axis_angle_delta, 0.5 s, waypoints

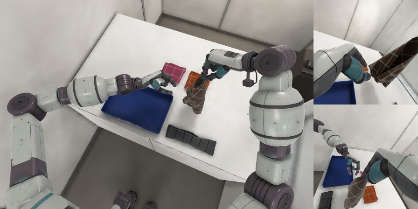R 809 -75 1212, -16 23 -96, 40 91 15, 0, tips 17 49 153, 25 62 154, 9 56 78. L 797 66 998, 3 -88 -47, -100 -3 0, 13, tips 21 -35 153, 23 -82 155, 9 -54 92. Base. Camera 404 -83 1847, 30 20 -93, 45 -89 -4

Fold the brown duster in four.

right position: 0.0 0.0 0.0; thumb: 0.5 1.3 -0.4; index: 0.2 -1.3 -0.5; middle: 0.0 0.0 0.1
left position: 0.0 0.0 0.0; gripper: 1.3; thumb: 0.0 0.1 0.0; index: 0.0 0.0 -0.1; middle: 0.0 0.0 0.0
base: 0.0 0.0 0.0
